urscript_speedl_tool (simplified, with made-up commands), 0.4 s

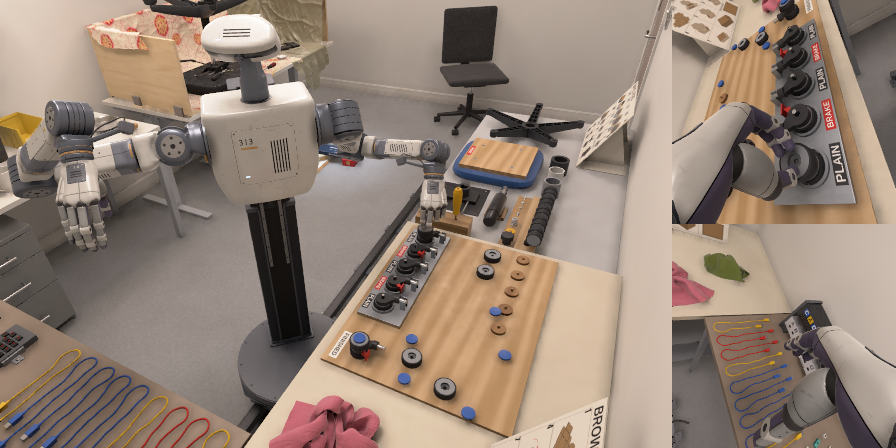R -504 543 788, 0 100 0, 25 0 -97, 96, tips 15 -12 123, 21 106 124, 4 106 125, -13 107 122, -28 104 102. L 233 871 1209, 0 100 0, 16 0 99, 16, tips 15 -31 123, 23 -62 125, 6 -62 124, -10 -40 65, -21 -40 59. Base. Camera 959, -3 58 81, 100 5 0

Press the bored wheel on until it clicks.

right: speedl(in_tool([0.000, 0.000, 0.000, 0.00, 0.00, 0.00]), a=5)
right: rq_move(0)
right: set_thumb([0.000, 0.000, 0.000])
right: set_index([0.000, 0.000, 0.000])
right: set_middle([0.000, 0.000, 0.000])
right: set_ring([0.000, 0.000, 0.000])
right: set_little([0.000, 0.000, 0.000])
left: speedl(in_tool([0.002, 0.006, 0.044, 0.00, 0.00, 0.00]), a=5)
left: rq_move(198)
left: set_thumb([0.000, 0.009, 0.003])
left: set_index([0.001, -0.010, 0.004])
left: set_middle([0.000, -0.007, 0.003])
left: set_ring([0.000, 0.000, 0.003])
left: set_little([0.000, 0.000, 0.000])
set_base([0.000, 0.000, 0.000])
